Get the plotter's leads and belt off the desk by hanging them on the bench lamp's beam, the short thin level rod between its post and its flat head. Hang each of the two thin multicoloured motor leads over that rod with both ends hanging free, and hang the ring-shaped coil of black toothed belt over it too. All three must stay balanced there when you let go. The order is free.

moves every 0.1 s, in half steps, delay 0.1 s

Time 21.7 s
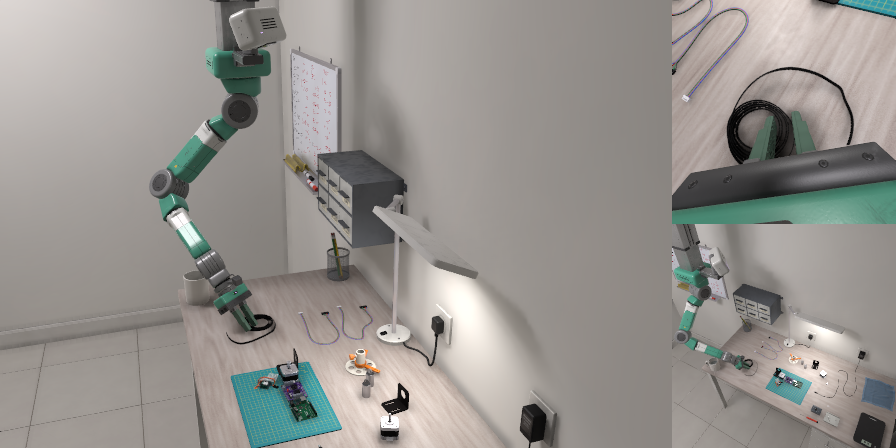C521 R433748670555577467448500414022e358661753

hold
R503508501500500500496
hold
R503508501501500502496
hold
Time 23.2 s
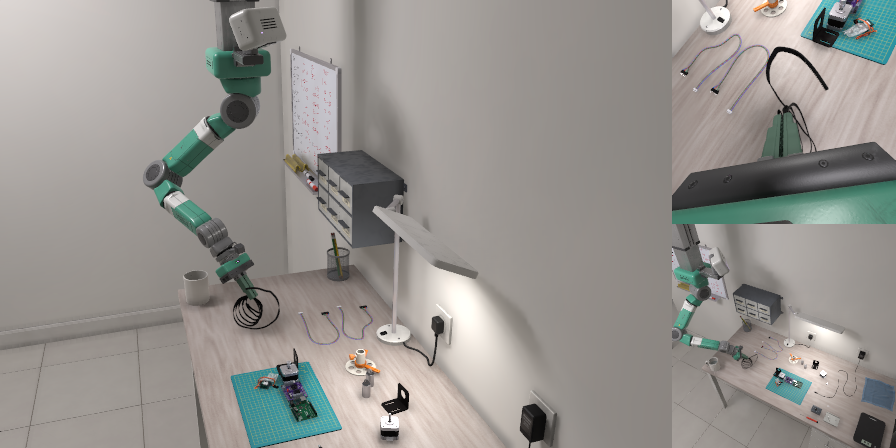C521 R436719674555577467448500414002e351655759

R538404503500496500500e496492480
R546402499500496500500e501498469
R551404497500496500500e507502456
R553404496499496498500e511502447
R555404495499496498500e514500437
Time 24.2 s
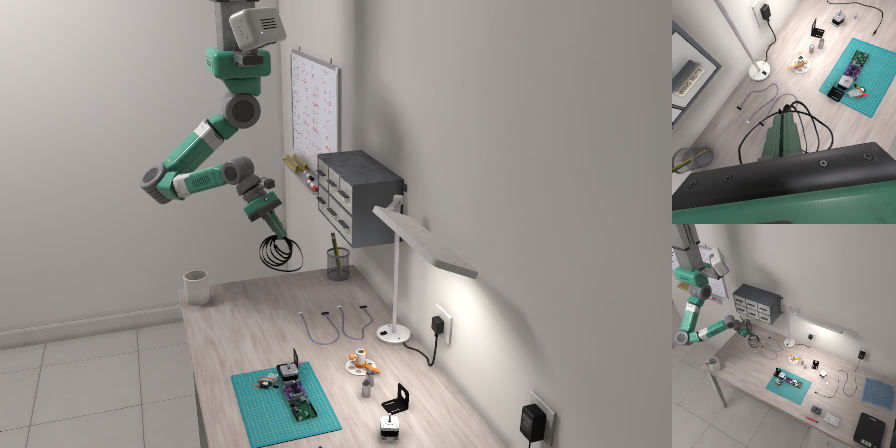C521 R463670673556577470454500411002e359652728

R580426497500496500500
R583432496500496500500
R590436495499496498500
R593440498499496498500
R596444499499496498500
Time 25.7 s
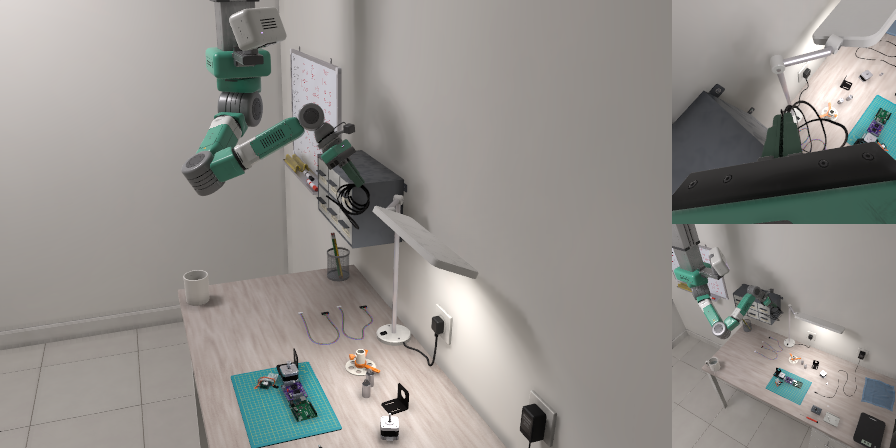C521 R515634672559577475461500408002e403628683

hold
R499502498
R499502498
hold
hold
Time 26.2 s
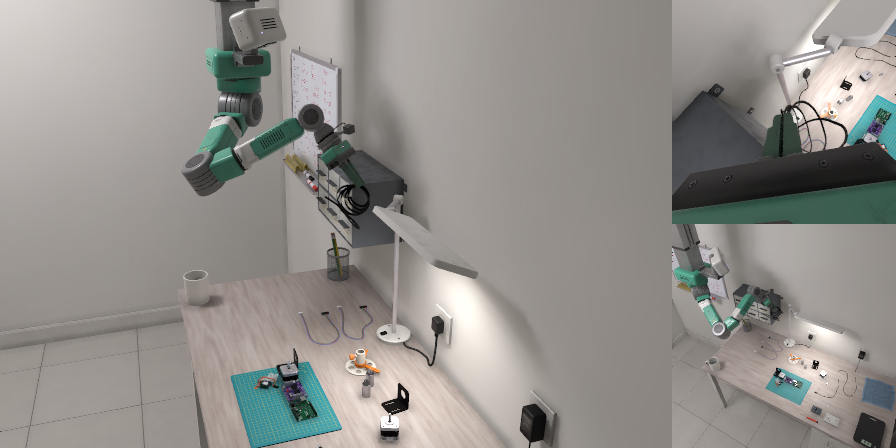C521 R515635672559576475461500408002e403629683

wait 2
R518500501
R537502503
R555502506
R565502504
R570500500
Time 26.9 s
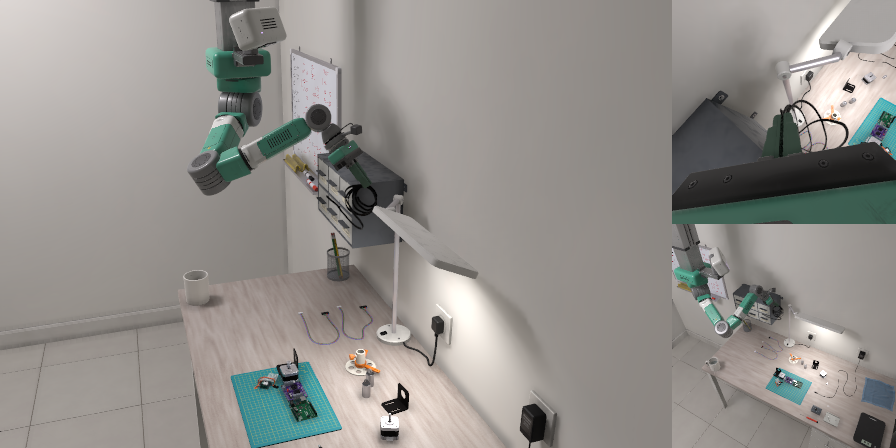C521 R524635672559577475461500408002e412627681

R566500495
R561500488
R557500481
R552500475
R543500470
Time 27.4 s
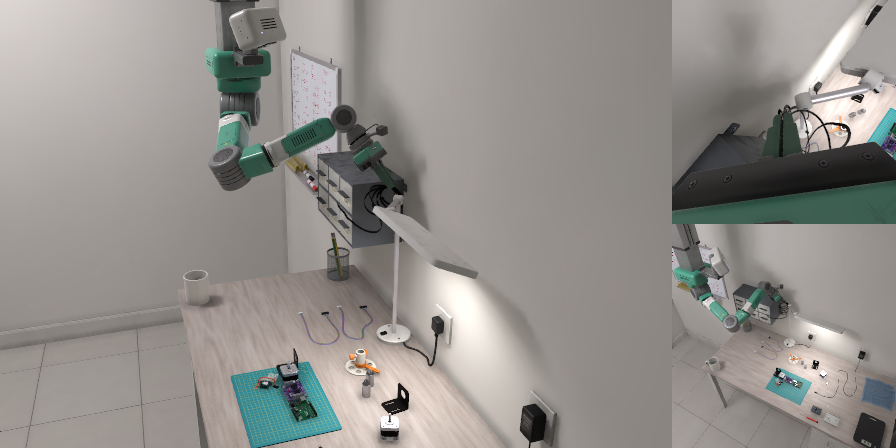C521 R540636670559577475461500408002e426623679

R523500463
R502500460
R488502457
R482502460
R480500461
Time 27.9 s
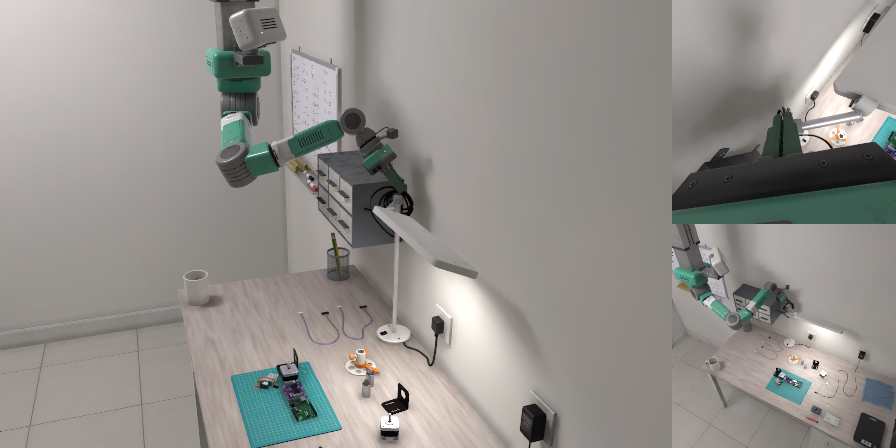C521 R543636660559577475461500408002e427621679

R478502460
R484506470
R488512479
R492516488
R497516497
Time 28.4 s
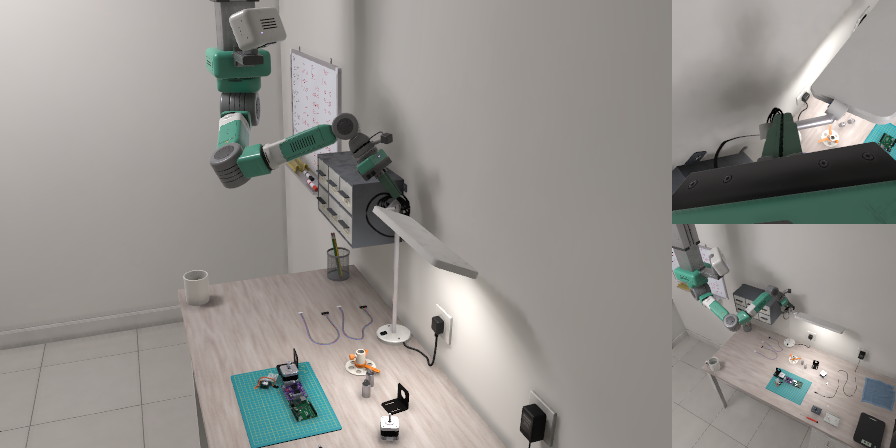C521 R539637652559577475461500408002e423622679

R500510500
R501510502
hold
hold
R501510502501500502518
hold
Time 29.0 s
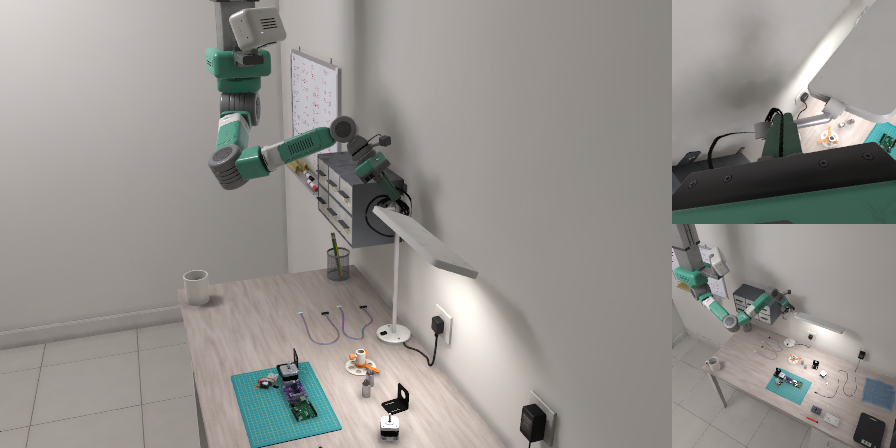C521 R538638652560576475461500408002e423623679

hold
R506510508
R504500509
R500484511500498500500
R489464509498498496500
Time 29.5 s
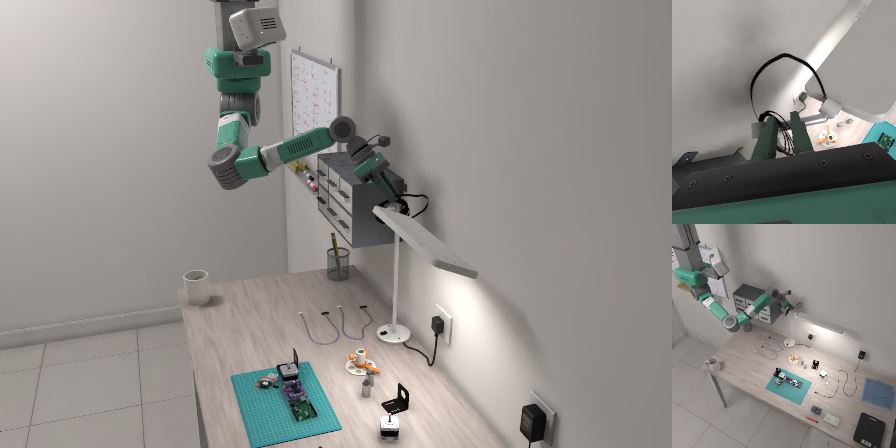C521 R538638652559576475461500408020e423622679

R474452510498500496500
R454458520e465500500
R428470530e445510505
R411484537501500502500e427512508
R411490537502500504500e428510510
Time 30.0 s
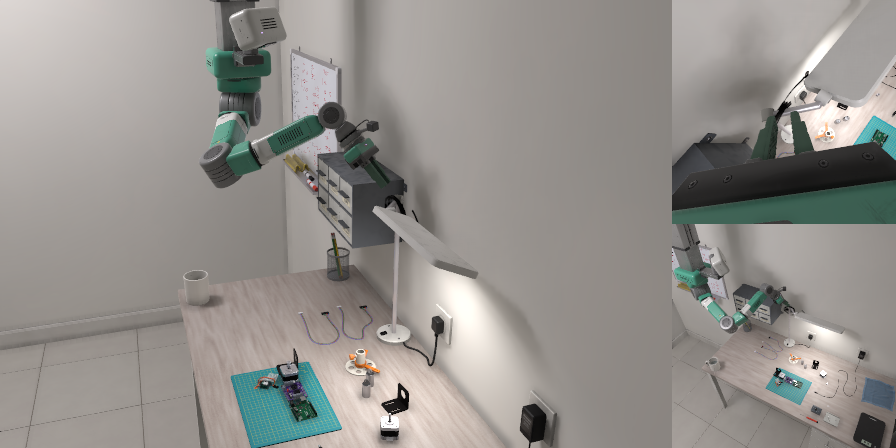C521 R526628657561575474461500408020e411622679

R424492531
R443496523503500503500
R464498514
R485498506
hold
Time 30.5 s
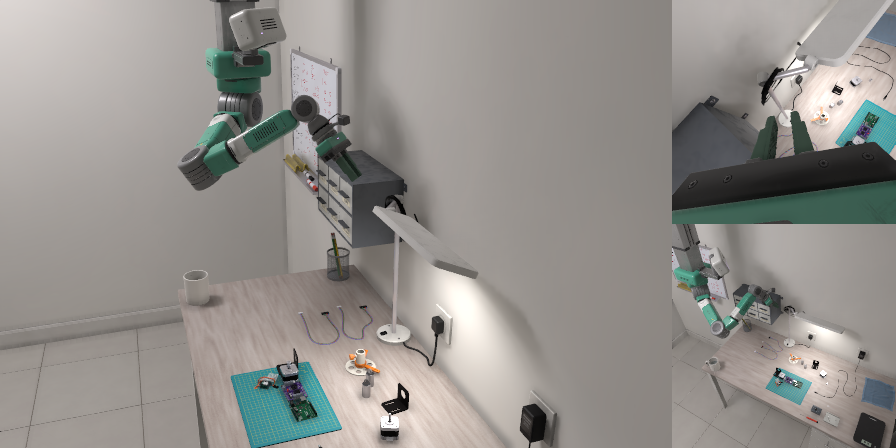C521 R511627663560576475461500408020e400624682

R501500502
hold
hold
hold
R487514501
R474530505
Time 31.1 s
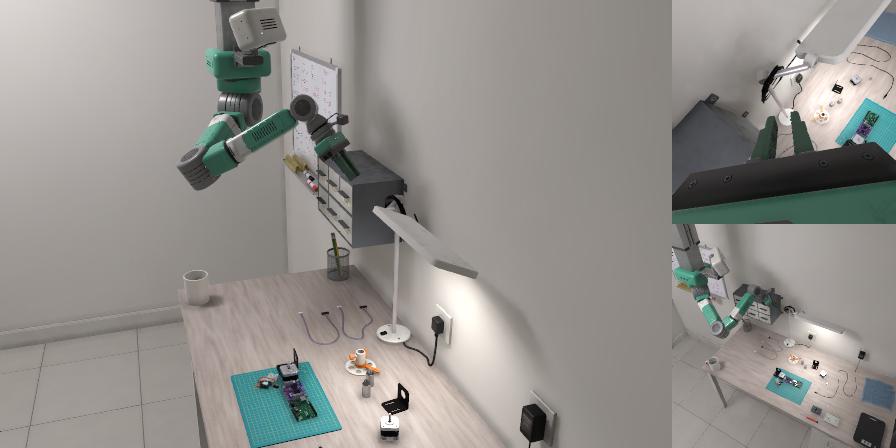C521 R511627664559576475461500408020e400625682

R456550509
R443566510
R439584510501498502500
R445594509501496502500
R459602505501496502500
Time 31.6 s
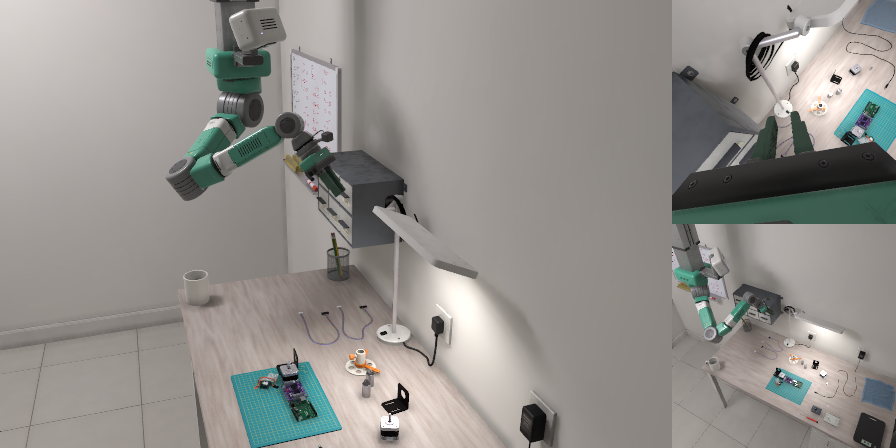C521 R498643666559577476462500408020e385640694

R471608504502494504500
R484612498501492506500
R492612497501492506500
R496614495502492505500
R498612496502492505500e504538533
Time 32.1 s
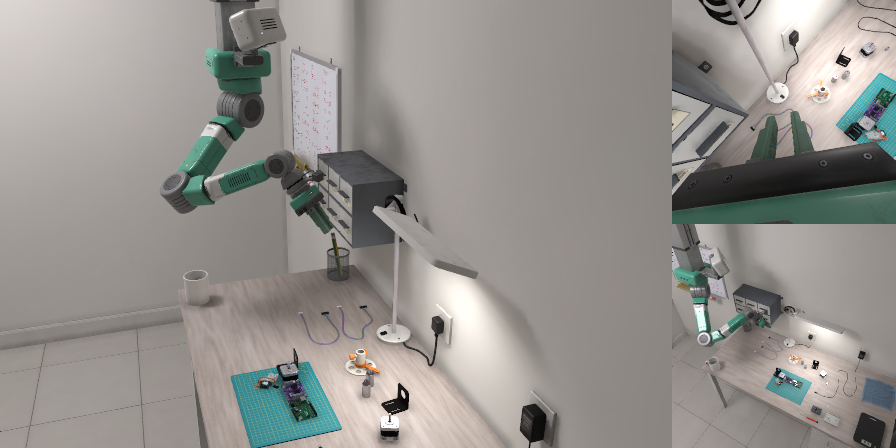C521 R492672666558579480468500405020e380652706

R501612493501494508500
R506612493502494510500
R509614490503494512500
R513612490504496514500
R518612487505498517500
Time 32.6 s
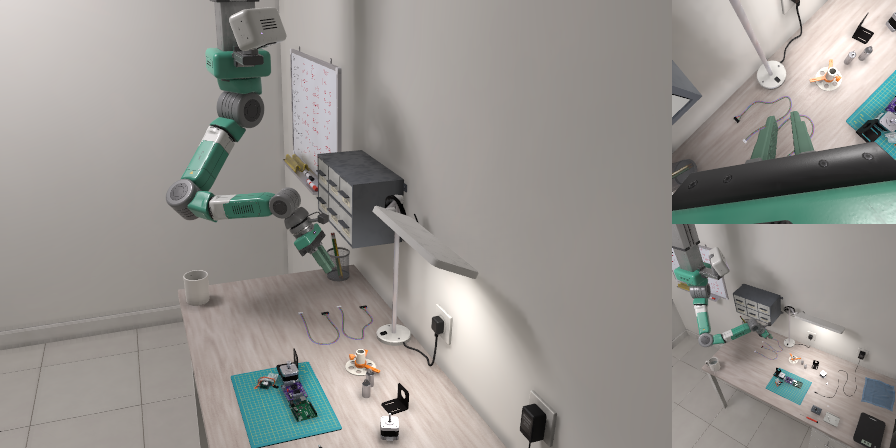C521 R494702664553584486474500403020e386659709

R520608487504498520500
R524602485505498522500
R523594488505500522500
R521572488504500518500
R514548492501500513500
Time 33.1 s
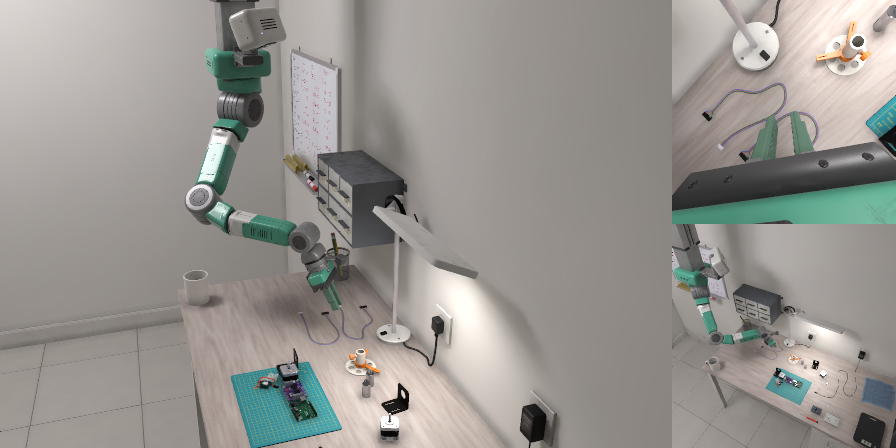C521 R500729660537593491475500403020e402659702

R507524495
hold
R498500501500502500500
hold
hold
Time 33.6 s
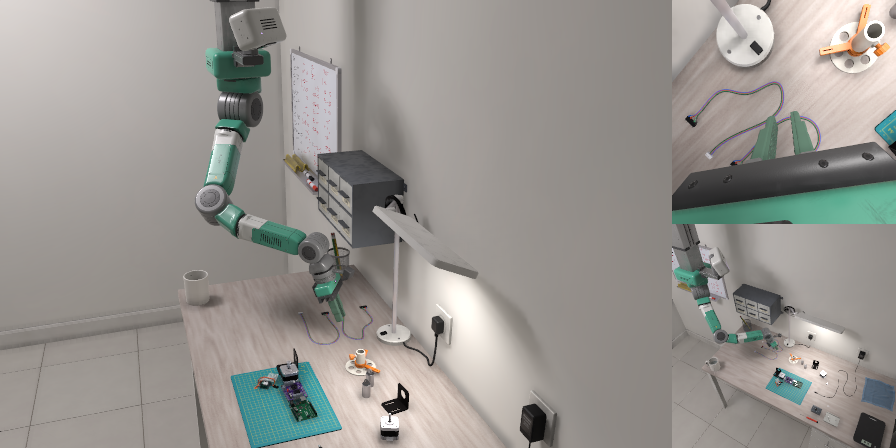C521 R501734660533594491475500403020e405659702

hold
hold
hold
R500498500
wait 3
R507508497502500505500
R515520495503502512500
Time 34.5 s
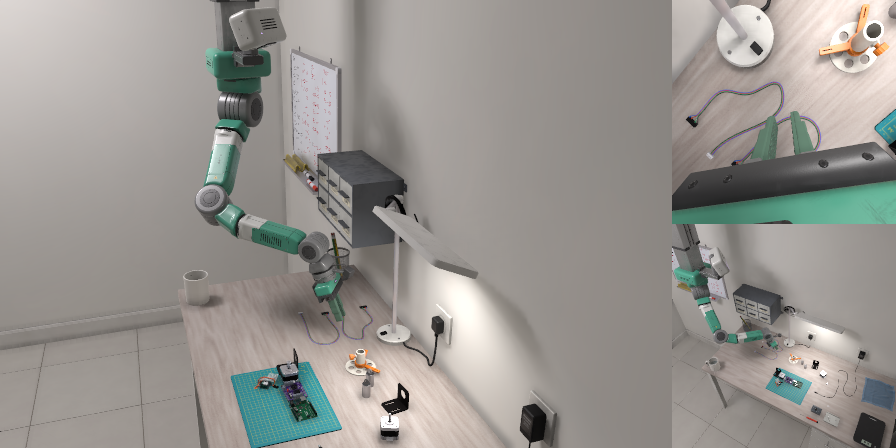C521 R501734660533594491475500403020e407659701

R528530494505504517500
R530538493505504522500
R534538492506504524500
R532538493505504522500
R524534496504504518500
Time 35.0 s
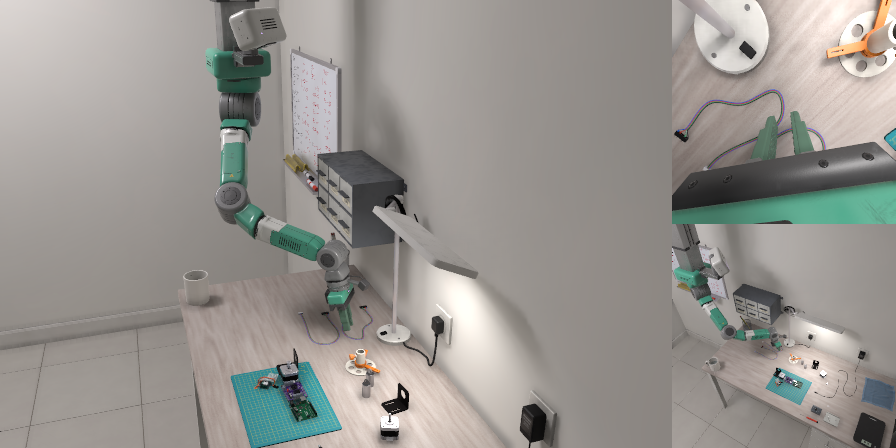C521 R508743658516599496472500404020e428655697

R514528498503502512500
R506526499
R502522499
R498514501
hold
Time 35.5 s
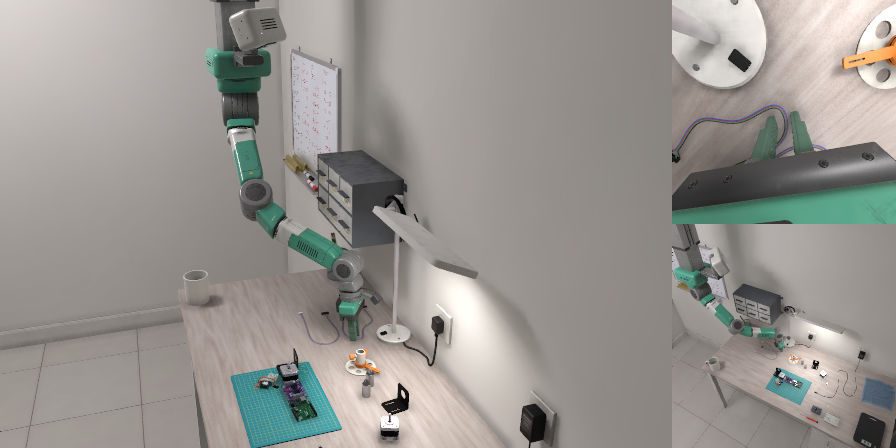C521 R511750657509600498470500404020e438654698

R500504500
hold
R500504500500500500497
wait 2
R500504500500500500497
hold
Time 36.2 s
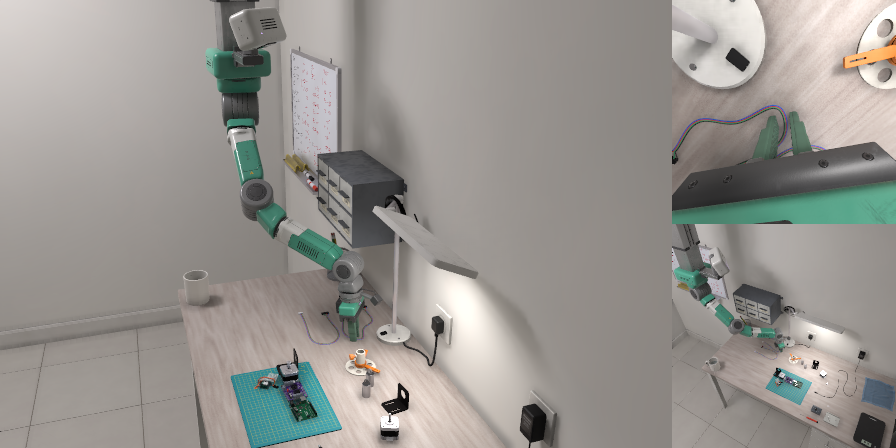C521 R511750657508600498470500404015e438654698

R500504500499500498497
hold
R501504502500500500497
hold
R501504502500500500497
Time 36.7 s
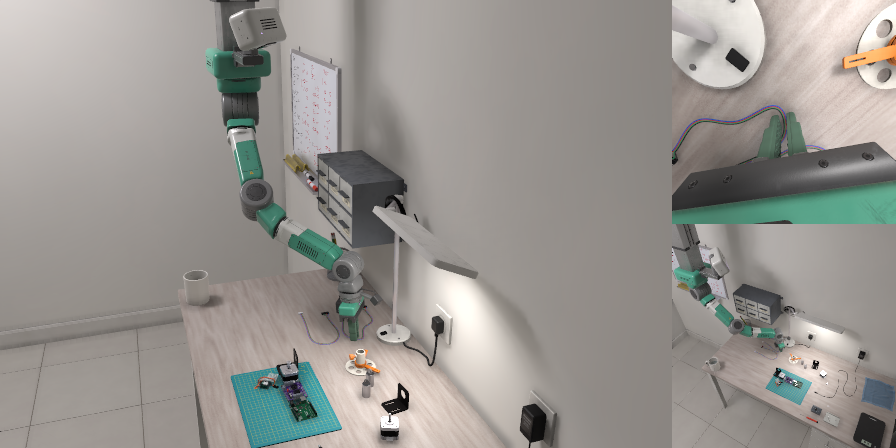C521 R511750657508600498470500404009e438654698

hold
R500504500499500498497
hold
hold
R500502500
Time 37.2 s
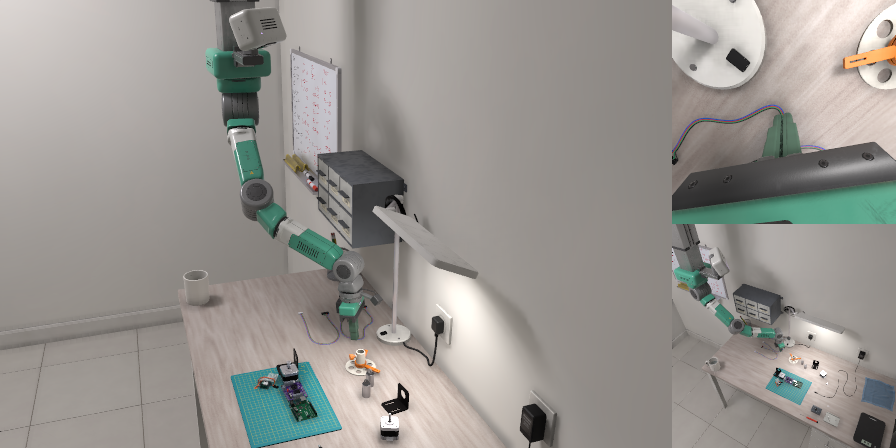C521 R511750657508600497470500404001e438654698

R500488500
R497470499498500496508
R491446491497500488500
R485430487494502481500e414506494
R482418484493500475508
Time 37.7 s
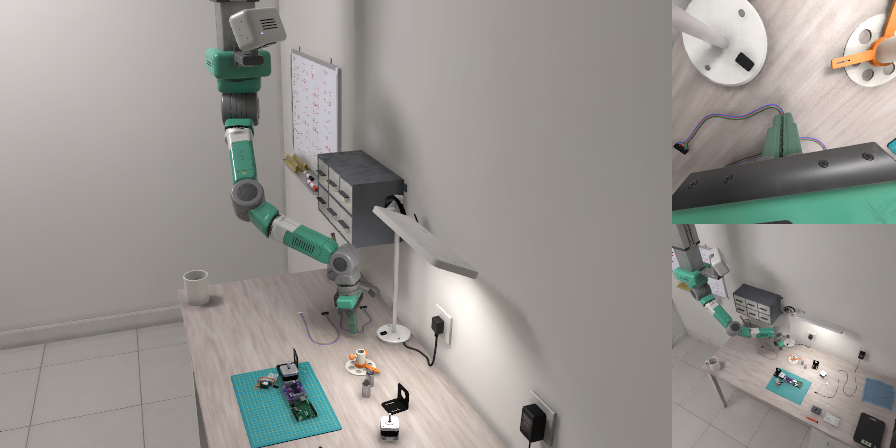C521 R509739656516599495470499405002e427654696

R485412485492500473500
R487408486493500475500
R491404491494500476500
R493412494494500481500
R496426495496500486500
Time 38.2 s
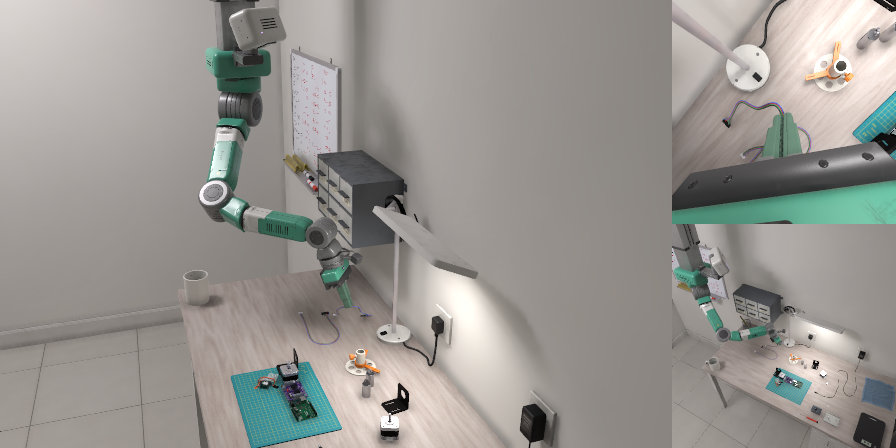C521 R506716653536593488470500405002e407654697

R499442498498500490500
R501456497499500492500
R500462500
R500464500498500496500
R500466500498500496500
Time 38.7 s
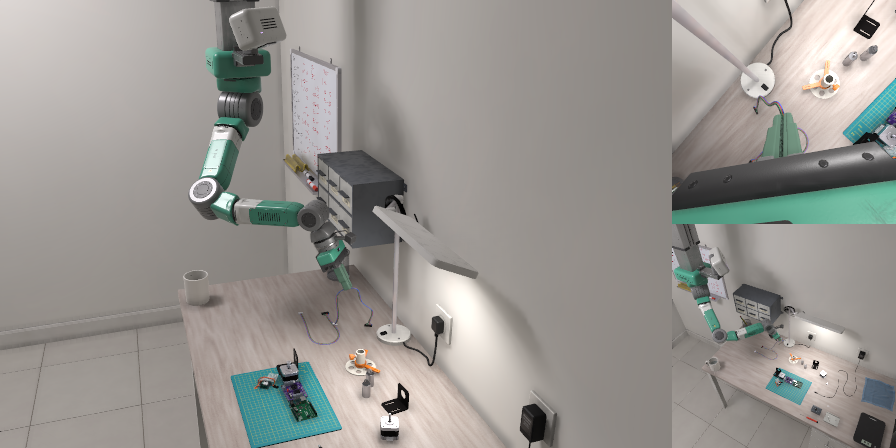C521 R506703653542590486470500405002e402652696

R500466500498500496500
R500466500500500496500
R500470500500500496500
R500482500
hold
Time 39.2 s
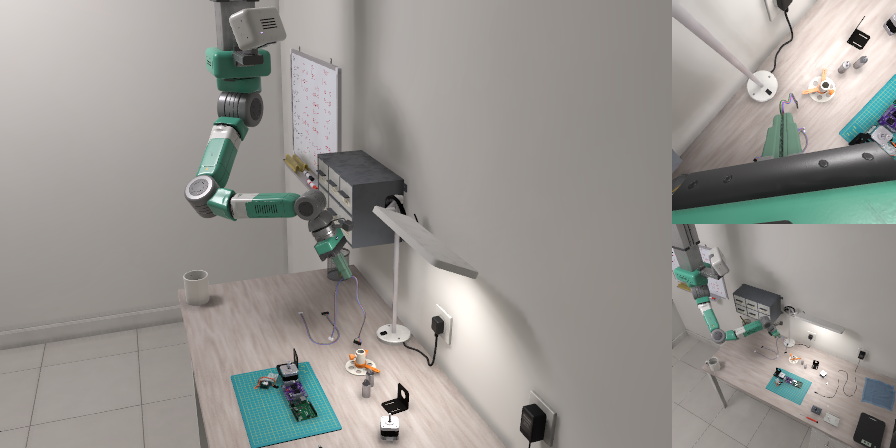C521 R506696653545588486470500405002e400650695

hold
hold
hold
hold
hold
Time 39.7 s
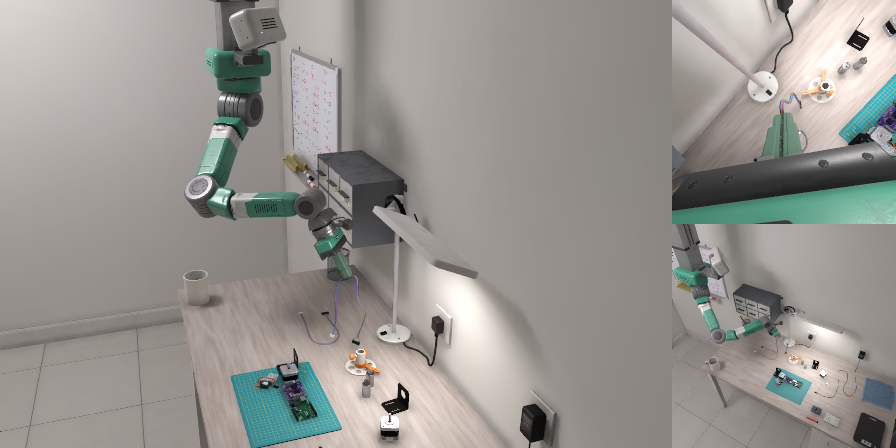C521 R506696653545588486470500405002e400650695

hold
hold
hold
hold
hold
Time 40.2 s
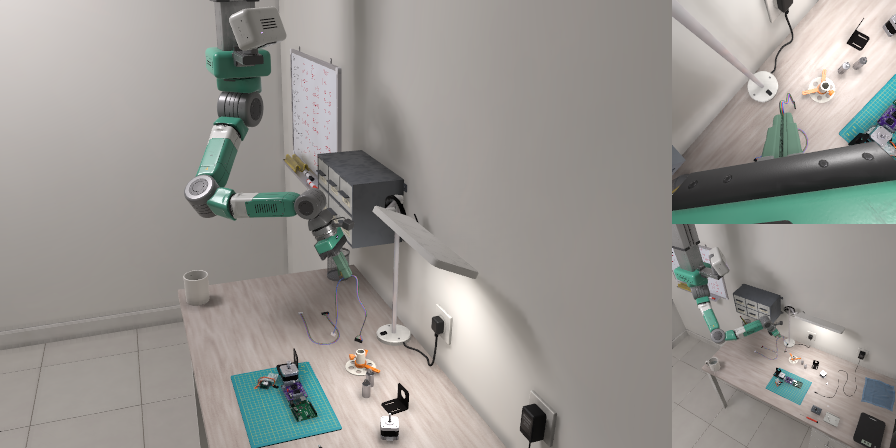C521 R506696653545588486470500405002e400650695

hold
hold
hold
hold
hold
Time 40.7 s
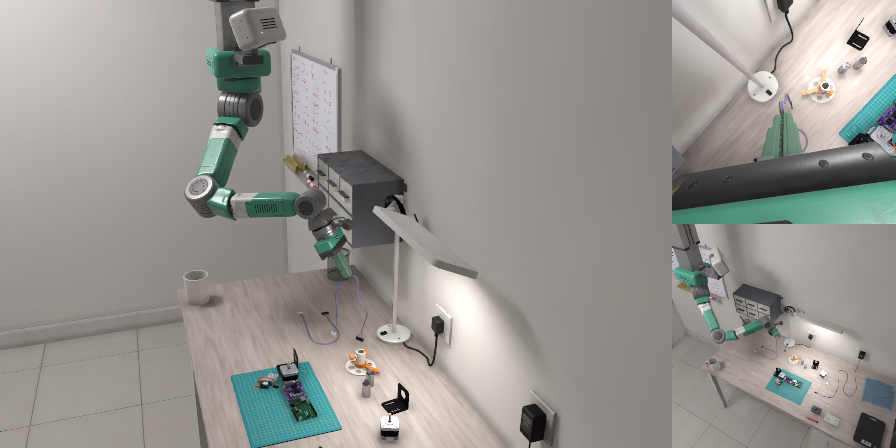C521 R506696653545588486470500405002e400650695

hold
hold
R500482500
R500460500499500498500
R501434497498502496500e495484489
